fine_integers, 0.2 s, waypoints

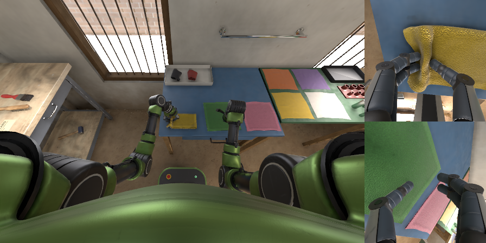R 541 -322 842, 64 -29 -71, 64 -30 71, 44, tips 0 -31 145, 12 30 147, -12 30 147. L 511 80 781, 0 3 -100, 0 -100 -3, 16, tips 0 17 144, 12 -17 146, -12 -17 146. Base. Head 0 63. Camera 96 0 1575, 45 0 -89, 0 -100 0
54139,-32150,84173,20439,13071,5456,4390,0,-3084,14536,1151,3015,14652,-1152,3017,14651,51099,7993,78080,-31068,65,-45,1637,0,1666,14397,1151,-1679,14594,-1151,-1683,14567,0,0,0,7,11007

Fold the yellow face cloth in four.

54170,-32154,84161,20441,13072,5454,4350,0,-3063,14535,1151,3062,14651,-1151,2991,14651,51083,7768,77815,-31069,67,-24,33,0,766,13997,1152,-779,14294,-1152,-883,14267,12,-17,1,25,11003
